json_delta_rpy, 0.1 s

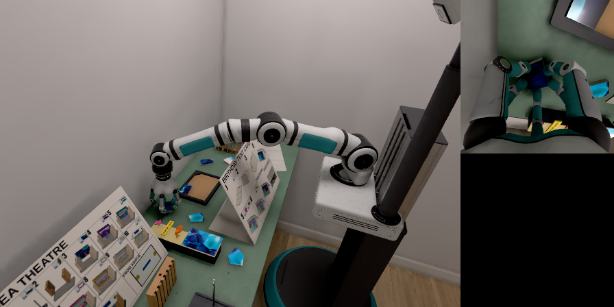R 733 295 28, 0 0 -100, -81 59 0, 44, tips 0 -31 146, 26 -6 146, 18 21 145, -18 26 146, -26 -9 146. Base. Camera 214 984 841, 28 -79 -55, -93 -37 4

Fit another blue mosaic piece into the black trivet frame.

{"arm": {"position": {"x": -1.5, "y": 0.9, "z": 4.8}, "grip": 0.18}}
